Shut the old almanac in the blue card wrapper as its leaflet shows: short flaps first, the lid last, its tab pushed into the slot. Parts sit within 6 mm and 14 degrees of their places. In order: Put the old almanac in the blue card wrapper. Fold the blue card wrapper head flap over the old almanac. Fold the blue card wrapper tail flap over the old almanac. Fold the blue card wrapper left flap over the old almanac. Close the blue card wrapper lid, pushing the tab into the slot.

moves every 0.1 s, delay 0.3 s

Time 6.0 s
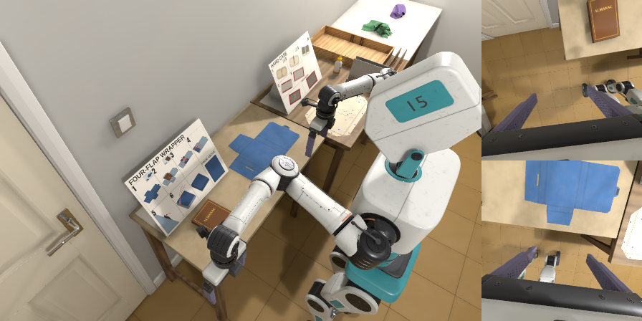C551 R583752478500600500560500580128e649695513 L492741332500600500560500580128e533689393

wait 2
L500500499499501500500
L501500497499502499500
L501500495498504499500
L501500493497505499500e499508501
L502500492495507498500
L502500490494509497500
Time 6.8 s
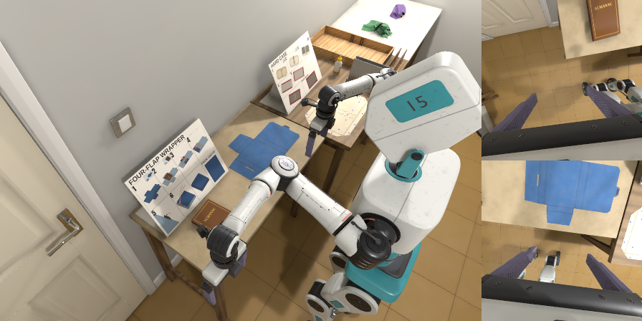C551 R583752478500600500560500580128e649695513 L492741331501600499562500579128e533689393

L502499488494510496500e498511500
L502498486493511496500e497513499
L503498485492513495500e497513498
L504498484492514494500e497515498
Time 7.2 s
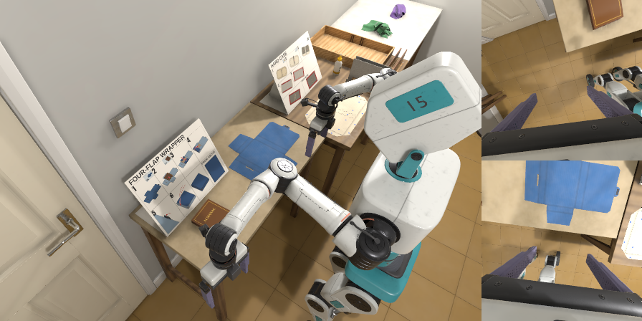C551 R583752478500600500560500580128e649695513 L493741327504599491571504570128e532692394

L504496483491515492500e498517499
L503495482490517491500e498518498
L504494481490518489500e499520499
L504492481489519488500e499519498
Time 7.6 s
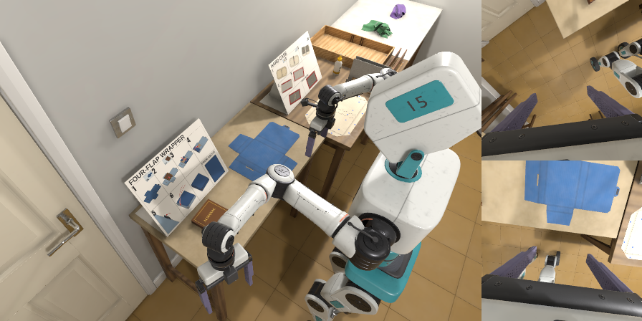C551 R583752478500600500560500580128e649695513 L494740320509597478584505554128e531698393

L504490481489520486500e499523496
L504488482489520484500e499524495
L503487482489521481500e500524495
L502485484488521479500e502527495
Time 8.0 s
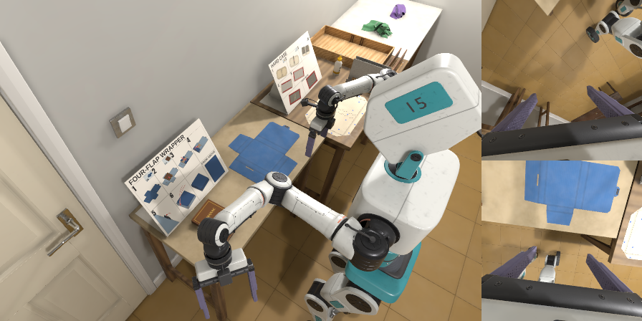C551 R583752478500600500560500580128e649696513 L496737312516590458596496527128e530706392

L502483485488521477500e503528494
L502482487488521474500e503527493
L500480490488520472500e504528492
L498478493488519470500e505529490
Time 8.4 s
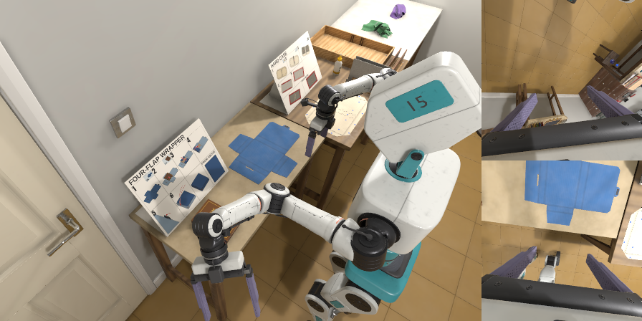C551 R583752478500600500560500580128e649695513 L497730304524574437595469499128e530717390

L497478497488518467500e506529489
L496478500488516465500e508529489
L495477504488514463500e509529487
L493478509487512461500e510529486
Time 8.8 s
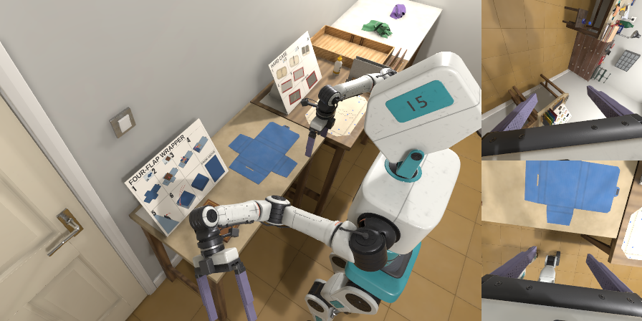C551 R583752478500600500560500580128e649695513 L497721300529548417568429482128e532730386

L491480514487509459500e512529485
L490482519486506458500e513529484
L489485524485504457500e515528483
L488488528484501457500e517527482
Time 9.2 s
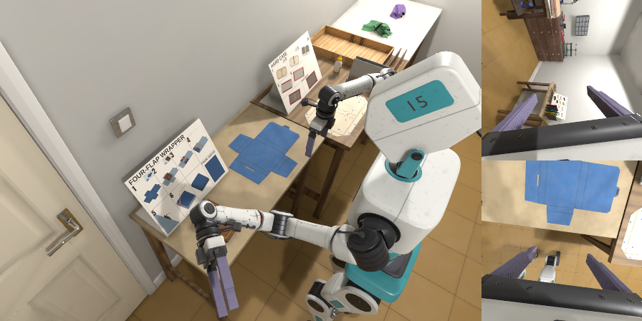C551 R583752478500600500560500580128e649695513 L494711303528513405513401491128e536743380

L488492533483498457500e517526480
L488497537482495457500e518525479
L489502541480492458500e520524478
L494503546476488461500e520523474
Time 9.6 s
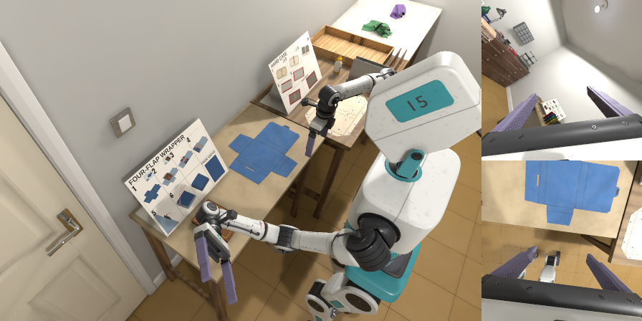C551 R583752478500600500560500580128e649695513 L489705315519473406450415515128e542755373

L509486556464483474500e516522460
L532464567452484495500e508518443
L551465577448489511500e502510434
L562487585448493518500e500502432
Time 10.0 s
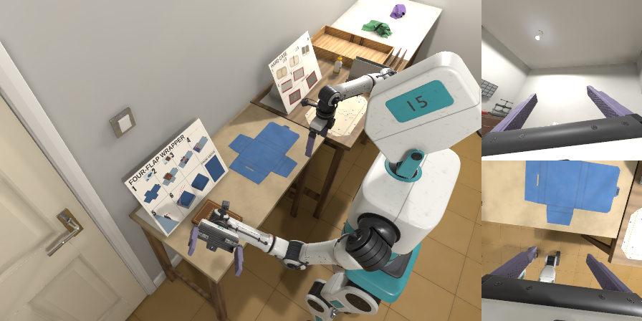C551 R583752478500600500560500580128e649695513 L486704335503434425409467525128e551766363

L568515587450496521500e500496433
L572541580452501523500e498489437
L573557567454511523500e492481443
L571567550454522520500e485474451
